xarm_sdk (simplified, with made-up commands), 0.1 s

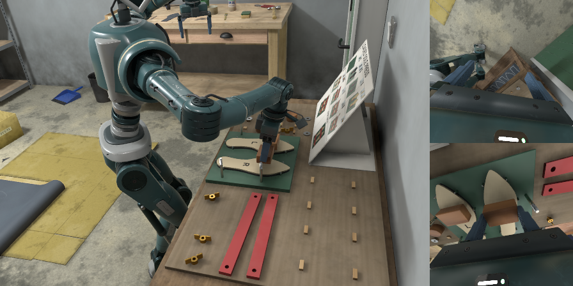R 331 -379 93, -15 11 -98, -60 -80 0, 65. L 347 322 286, 0 1 -100, 99 -12 -1, 110. Base. Camera -94 -1243 730, 25 81 -53, 94 -34 -8
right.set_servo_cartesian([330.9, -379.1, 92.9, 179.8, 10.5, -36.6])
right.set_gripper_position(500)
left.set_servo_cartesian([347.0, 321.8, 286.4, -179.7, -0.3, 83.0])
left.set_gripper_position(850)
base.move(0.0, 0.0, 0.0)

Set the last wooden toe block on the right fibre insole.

right.set_servo_cartesian([330.3, -378.9, 77.7, 180.0, 10.3, -36.4])
right.set_gripper_position(415)
left.set_servo_cartesian([347.0, 321.7, 286.3, -179.7, -0.3, 83.0])
base.move(-0.2, 0.0, 0.0)
